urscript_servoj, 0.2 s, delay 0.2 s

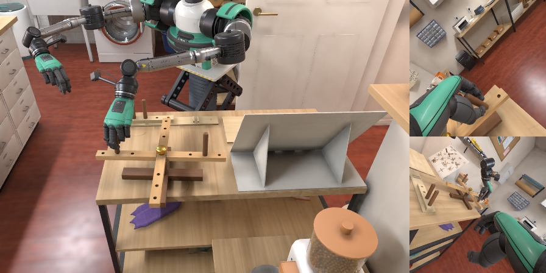R joints 92 38 -78 57 134 -69 -71, 632 -140 154, 6 34 -94, 17 93 34, 44, tips 15 17 125, 24 77 125, 6 77 125, -10 40 66, -21 39 59. L joints 109 34 -106 70 64 -67 73, 704 236 137, 7 1 -100, -88 -46 -7, 9, tips 16 -34 124, 24 -58 125, 6 -58 125, -10 -41 60, -21 -40 55. Torso joints 231. Base. Camera 1160 911 757, -64 -48 -61, -62 79 3
servoj([1.5972, 0.6633, -1.3669, 0.9902, 2.3364, -1.2028, -1.2314]) # right
rq_move(137) # right
set_thumb([0.015, 0.017, 0.125]) # right
set_index([0.024, 0.077, 0.125]) # right
set_middle([0.006, 0.077, 0.125]) # right
set_ring([-0.010, 0.040, 0.066]) # right
set_little([-0.021, 0.039, 0.059]) # right
servoj([1.9070, 0.5931, -1.8460, 1.2299, 1.1099, -1.1663, 1.2682]) # left
rq_move(230) # left
set_thumb([0.016, -0.034, 0.124]) # left
set_index([0.024, -0.058, 0.125]) # left
set_middle([0.006, -0.058, 0.125]) # left
set_ring([-0.010, -0.041, 0.060]) # left
set_little([-0.021, -0.040, 0.055]) # left
set_torso([0.231])
set_base([0.000, 0.000, 0.0000])

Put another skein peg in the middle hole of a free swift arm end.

rq_move(138) # right
servoj([1.8959, 0.5949, -1.8479, 1.2326, 1.1004, -1.1579, 1.2766]) # left
rq_move(255) # left
set_thumb([0.016, -0.037, 0.123]) # left
set_index([0.023, -0.056, 0.125]) # left
set_middle([0.006, -0.057, 0.125]) # left
set_ring([-0.010, -0.041, 0.062]) # left
